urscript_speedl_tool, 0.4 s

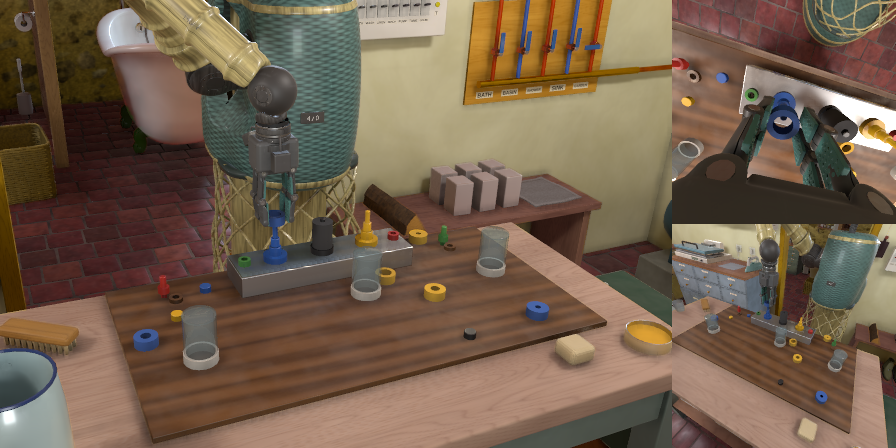R -99 573 1278, 1 100 0, 91 -1 41, 36. Camera 731, 1 42 91, 100 -3 0

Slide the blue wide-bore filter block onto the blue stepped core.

speedl(in_tool([-0.001, 0.002, 0.020, 0.00, 0.00, 0.00]), a=5)
rq_move(190)
